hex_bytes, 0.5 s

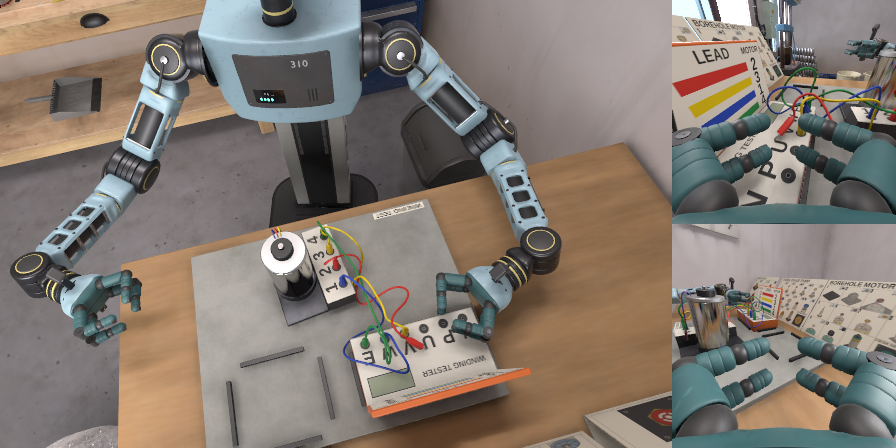R -407 689 202, 92 -1 -38, -38 -10 -92, 23, tips 19 -20 109, 19 20 109, -19 20 109, -19 -20 109. L 135 724 191, -83 13 -54, -54 4 84, 23, tips 19 20 109, 19 -19 109, -19 -19 109, -19 19 109. Base. Camera 848, -6 88 48, 100 7 0

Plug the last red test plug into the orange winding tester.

7FB8077FE800800800CB580080080080080080080080080080080080075A7D391960583D8C7CC2800800800800800800800800800800800800800800800
